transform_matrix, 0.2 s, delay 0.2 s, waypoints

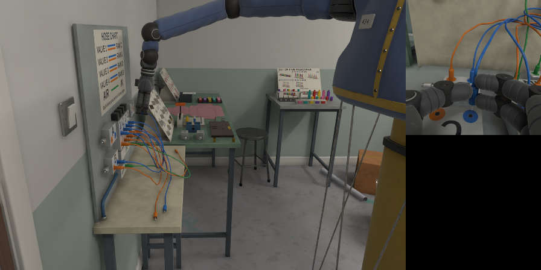R 811 -652 239, 16 -2 -99, 18 98 0, 2, tips 0 -13 159, 15 11 160, -15 13 161. Base. Camera 870 773 606, -22 -92 -32, -97 23 1
matrix: -0.971 0.178 0.157 0.811 0.176 0.984 -0.024 -0.652 -0.159 0.005 -0.987 0.239; gripper: 0.002; thumb: 0.000 -0.013 0.159; index: 0.015 0.011 0.160; middle: -0.015 0.013 0.161
base: 0.000 0.000 0.000

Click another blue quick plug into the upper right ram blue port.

matrix: -0.970 0.187 0.157 0.813 0.186 0.982 -0.024 -0.653 -0.159 0.005 -0.987 0.241; gripper: 0.000; thumb: 0.000 0.001 0.151; index: 0.015 0.001 0.154; middle: -0.015 0.000 0.154
